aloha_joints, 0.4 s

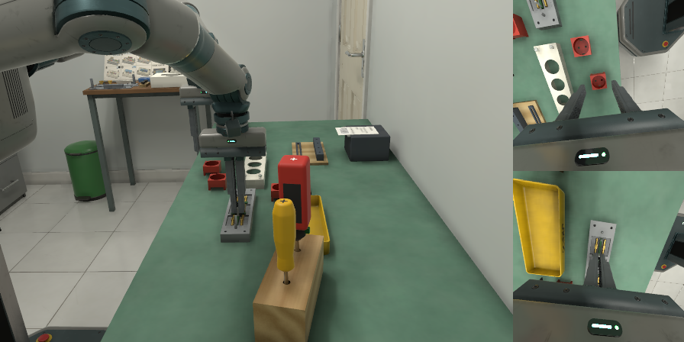R joints 104 12 -120 95 -77 63 -14, 598 -19 40, 0 0 -100, -100 1 0, 4. L joints 108 52 -117 124 92 -73 159, 498 269 79, 0 -1 -100, -100 0 0, 63. Torso joints 646. Base. Camera 697 -825 443, -6 93 -37, 100 5 -4
[1.887, 0.906, -2.047, 2.163, 1.608, -1.273, 2.773, 0.50, 1.819, 0.217, -2.097, 1.655, -1.352, 1.092, -0.242, 0.03, 0.646, 0.000, 0.000, 0.000]

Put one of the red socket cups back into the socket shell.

[1.872, 0.897, -2.074, 2.166, 1.573, -1.245, 2.793, 0.50, 1.818, 0.216, -2.098, 1.654, -1.352, 1.092, -0.243, 0.18, 0.645, 0.000, 0.000, 0.000]
